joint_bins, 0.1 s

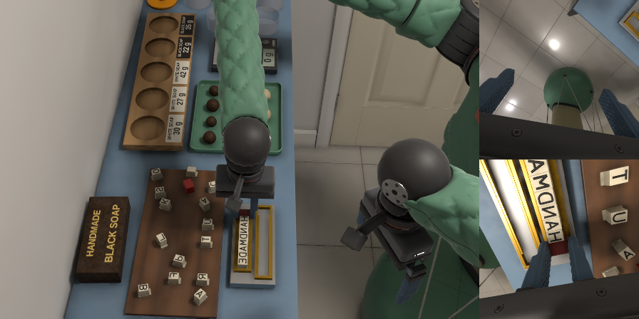R joints 113 34 -110 112 -76 77 6, 696 -60 41, 0 0 -100, 92 -39 0, 23. L joints 125 56 -99 121 -63 98 -115, 595 241 250, 0 0 -100, 0 -100 0, 110. Torso joints 492. Camera 974 611 1038, -24 -61 -76, -93 36 1

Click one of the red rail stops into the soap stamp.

128 128 128 128 128 128 128 76 128 128 128 128 128 128 128 255 128
